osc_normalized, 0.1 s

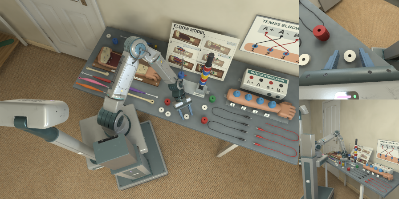R 11 -427 26, -70 -11 -71, -15 99 0, 52. Base. Camera -359 -167 1324, 39 -5 -92, -30 -95 -8

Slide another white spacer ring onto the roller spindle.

[0.000, -0.001, -0.015, 0.000, 0.000, 0.000, 0.05, 0.000, 0.000, 0.000]
